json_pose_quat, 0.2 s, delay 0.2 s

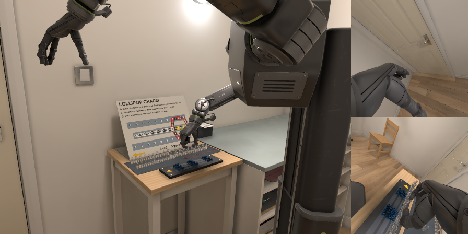R 250 -332 85, -8 11 -99, 78 63 1, 14, tips 15 20 91, 14 57 92, 5 38 54, -8 36 48, -18 34 44. L 568 70 461, 0 0 -100, -100 0 0, 81, tips 13 10 103, 18 -89 104, 3 -89 105, -11 -90 102, -24 -88 86. Base. Camera 238 682 466, 7 -97 -23, -100 -8 1
{"right": {"position": [0.250, -0.332, 0.085], "rotation": [0.062, -0.430, -0.900, -0.033], "gripper": 0.014, "thumb": [0.015, 0.020, 0.091], "index": [0.014, 0.057, 0.092], "middle": [0.005, 0.038, 0.054], "ring": [-0.008, 0.036, 0.048], "little": [-0.018, 0.034, 0.044]}, "left": {"position": [0.568, 0.070, 0.461], "rotation": [0.000, 0.707, -0.707, -0.001], "gripper": 0.081, "thumb": [0.013, 0.010, 0.103], "index": [0.018, -0.089, 0.104], "middle": [0.003, -0.089, 0.105], "ring": [-0.011, -0.090, 0.102], "little": [-0.024, -0.088, 0.086]}, "base": [0.000, 0.000, 0.000]}

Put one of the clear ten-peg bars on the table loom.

{"right": {"position": [0.232, -0.329, 0.060], "rotation": [0.071, -0.430, -0.899, -0.033], "gripper": 0.000, "thumb": [0.014, 0.022, 0.090], "index": [0.015, 0.052, 0.090], "middle": [0.005, 0.037, 0.055], "ring": [-0.008, 0.035, 0.049], "little": [-0.018, 0.034, 0.045]}}
